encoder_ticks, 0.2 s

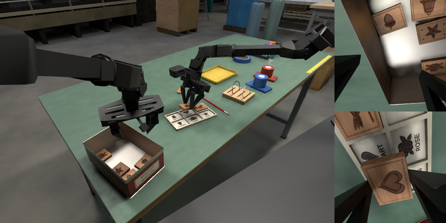R joints 38 54 43 20 74 -52, 499 -45 55, -8 35 -93, -99 6 11, 39. L joints 41 6 110 -10 51 37, 381 221 122, 25 -5 -97, 17 99 -1, 65. Camera -10 339 474, 71 -40 -58, -51 -86 -2
2479,2668,2542,2273,2888,1460,39,2520,2116,3303,1939,2628,2467,65

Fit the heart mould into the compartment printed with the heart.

2464,2688,2522,2286,2894,1439,29,2520,2116,3303,1939,2628,2467,65
